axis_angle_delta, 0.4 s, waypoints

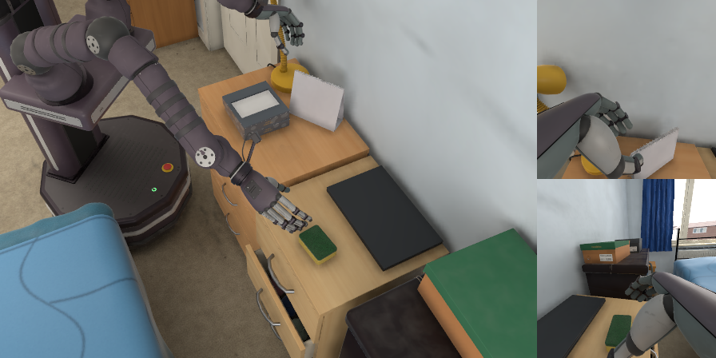R 867 -324 125, 63 31 -71, 63 -74 23, 113, tips 15 -22 138, 21 106 140, 4 106 141, -13 107 136, -28 109 119. L 708 138 248, 53 -21 -82, -37 -93 0, 44, tips 15 -12 140, 21 -71 140, 4 -72 141, -13 -72 136, -28 -75 121. Camera 1047 -1048 1169, -20 59 -78, 94 33 0

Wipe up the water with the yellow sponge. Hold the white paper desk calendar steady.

done
